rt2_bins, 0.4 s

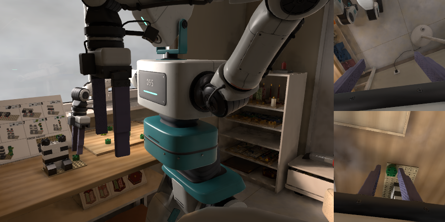R 331 -412 49, 13 3 -99, -25 97 0, 44. L 355 260 316, 0 0 -100, 0 100 0, 128. Base. Camera 475 699 467, -47 -85 -22, -87 49 0

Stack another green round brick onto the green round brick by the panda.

0 87 71 142 124 132 154 167 128 128 128 128 128 128 0 128 128 128
